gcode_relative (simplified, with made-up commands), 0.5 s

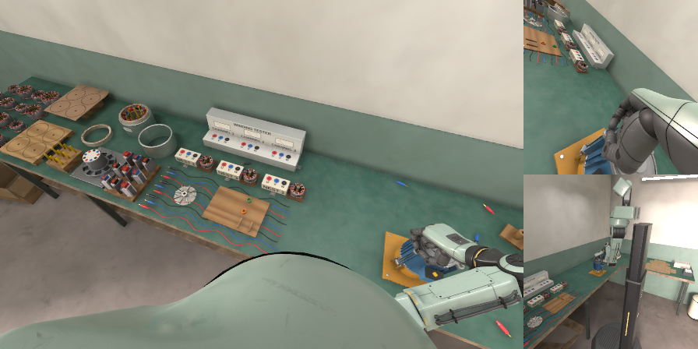R 486 -368 181, 4 3 -100, 84 54 4, 0, tips 22 44 128, 25 67 130, 8 52 86, -13 48 76. Base. Head 19 54. Camera 98 24 923, 55 19 -81, 33 -94 0

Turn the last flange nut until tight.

G91 G1 X-1.2 Y-1.2 Z-0.8 A0.1 B0.0 C-18.7 S0.0
M100 (thumb) -0.1 1.4 -0.3
M100 (index) 0.1 -1.8 -1.5
M100 (middle) 0.1 0.2 -6.1
M100 (ring) 0.0 1.1 -3.9
